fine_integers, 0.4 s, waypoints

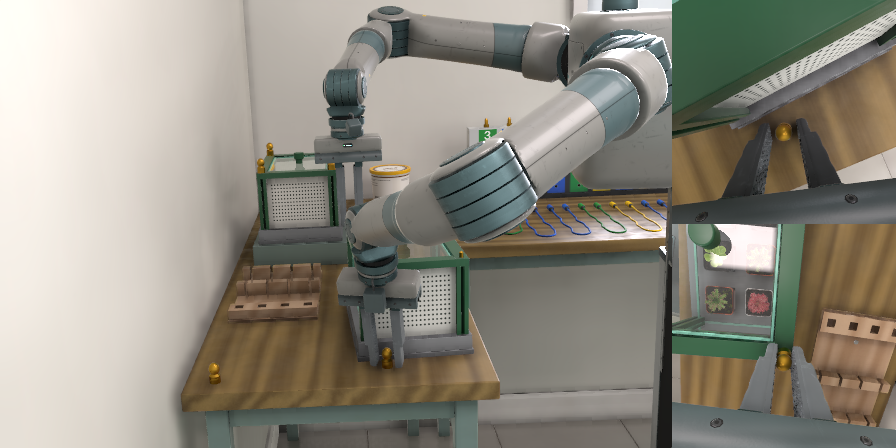R 549 -24 191, 0 -1 -100, 99 14 0, 17. L 461 250 18, -3 -25 -97, -99 13 0, 31. Base. Camera 334 1522 586, 15 -96 -25, -99 -14 -5
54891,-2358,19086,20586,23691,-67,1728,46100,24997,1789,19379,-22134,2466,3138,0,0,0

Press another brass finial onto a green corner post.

54794,-2373,16907,20581,23687,-54,0,46011,25024,1745,19388,-22134,2468,3138,-4,5,-1
